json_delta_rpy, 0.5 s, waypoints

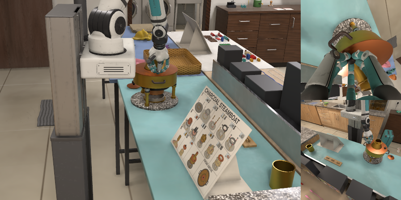R 293 431 217, 0 35 -94, -5 94 35, 18, tips 0 -14 145, 15 -3 146, 10 15 147, -11 16 147, -16 -4 146. Base. Camera 136 -1436 847, 6 92 -39, 100 -6 2

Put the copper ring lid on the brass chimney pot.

{"arm": {"position": {"x": -0.6, "y": 0.8, "z": -0.7}, "rotation": {"roll": 0.8, "pitch": 0.3, "yaw": 0.1}, "grip": 0.14, "thumb": {"thumb_x": 0.0, "thumb_y": -2.5, "thumb_z": -0.6}, "index": {"index_x": 2.8, "index_y": -1.3, "index_z": -0.4}, "middle": {"middle_x": 1.2, "middle_y": 1.8, "middle_z": 0.0}, "ring": {"ring_x": -1.8, "ring_y": 2.0, "ring_z": 0.0}, "little": {"little_x": -1.9, "little_y": -1.3, "little_z": -0.3}}, "base": {"forward": 0.0, "left": 0.2, "turn_left": 0.0}}
